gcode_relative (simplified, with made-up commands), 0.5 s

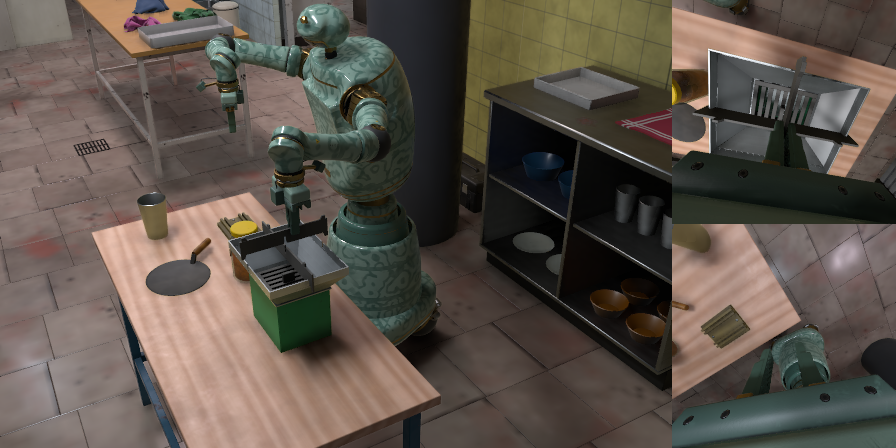R 449 -66 265, 0 0 -100, -22 -98 0, 32. L 471 652 275, 0 0 -100, -13 99 0, 4. Base. Camera 860 2062 1111, -29 -82 -49, -94 35 -4

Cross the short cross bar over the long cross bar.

T2 G91 G1 X-0.4 Y-1.1 Z-24.5 A0.0 B0.0 C0.0 S0.0
